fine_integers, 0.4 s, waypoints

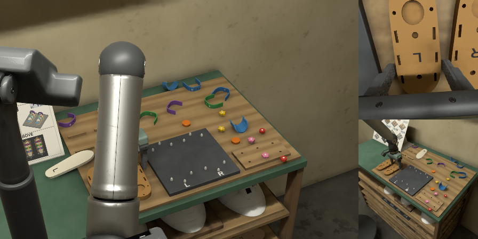R 479 -195 36, 0 0 -100, 0 100 0, 78. Base. Camera -689 180 1141, 72 -33 -61, -42 -91 -1
47881,-19527,3552,-14,31370,-49,7800,0,0,0

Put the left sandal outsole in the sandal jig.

47891,-19539,2716,-25,31355,-65,3800,1,-1,0
